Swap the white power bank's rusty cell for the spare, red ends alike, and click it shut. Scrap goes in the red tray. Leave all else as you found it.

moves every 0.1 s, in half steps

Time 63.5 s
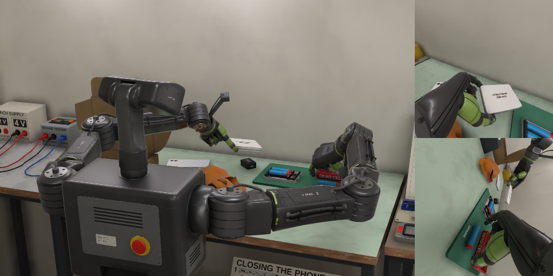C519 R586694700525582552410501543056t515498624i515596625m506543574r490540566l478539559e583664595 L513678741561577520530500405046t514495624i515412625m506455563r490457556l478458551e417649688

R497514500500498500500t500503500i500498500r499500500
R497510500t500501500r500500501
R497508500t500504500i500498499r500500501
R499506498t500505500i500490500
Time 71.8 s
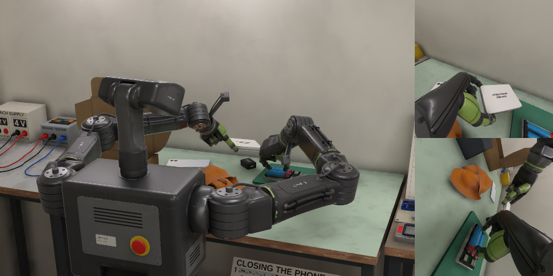C519 R548692717524584549410500543026t515519624i515575626m507544574r490541566l478539560e575661613 L513678741561577520530500405046t514495624i515412625m506455563r490457556l478458551e417649688

R496506498
R499506498
R499508498
R499512498
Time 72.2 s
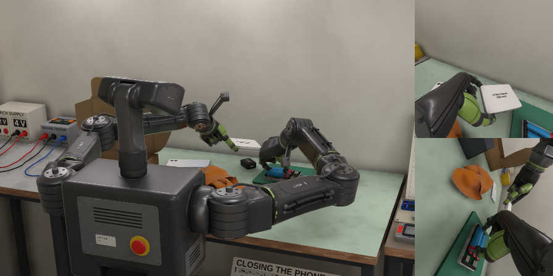C519 R548693717524583550410500543026t515518624i515575625m507544574r490541566l478539560e575662613 L513677741561577520530500405046t514495624i515412625m506455563r490457556l478458551e417649688

R500514500t500500501
R500518500
R501520502
R501522502
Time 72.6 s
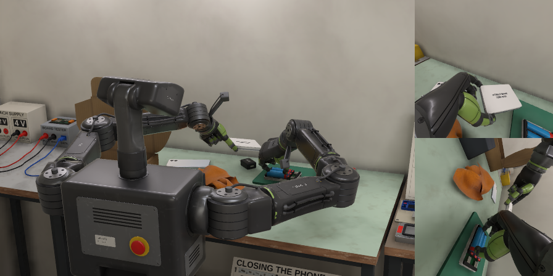C519 R548694716524583550410499543026t515518625i515574625m507544574r490541566l478539560e576662613 L513677741561577520530500405046t514495624i515412625m506455563r490457556l478458551e417649688

R502524503
hold
hold
Rt501501500
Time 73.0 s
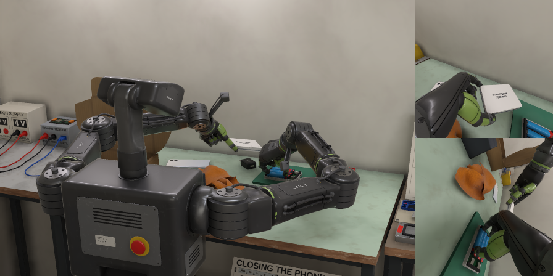C519 R548696717523584550410499543026t515518625i515574625m507544574r490541566l478539560e575663613 L513678741561577520530500405046t514495624i515412625m506455563r490457556l478458551e417650688

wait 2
R501506502
R501502502
R501496502t501501499
R501490502
